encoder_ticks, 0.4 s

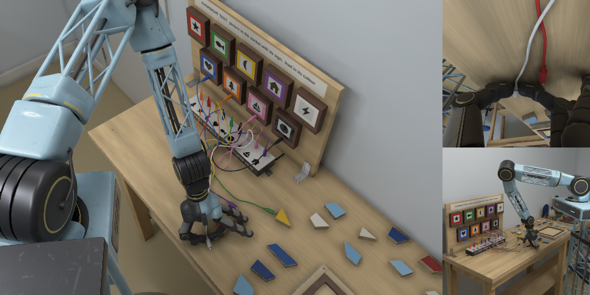R joints 17 77 -26 130 -49 -15 101, 220 -298 6, -33 -11 -94, 16 -99 6, 8, tips 0 -17 157, 30 124 157, 0 14 160, -30 122 160. Torso joints 822. Base. Camera -302 -284 1156, 60 -6 -80, -10 -99 0
2238,2921,1752,3528,1489,1877,3202,8,0,-17,157,30,124,157,0,14,160,-30,122,160,822,0,0,2048

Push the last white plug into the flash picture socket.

2239,2910,1750,3535,1488,1880,3200,0,0,-14,157,30,122,159,0,7,158,-30,123,159,822,0,0,2048
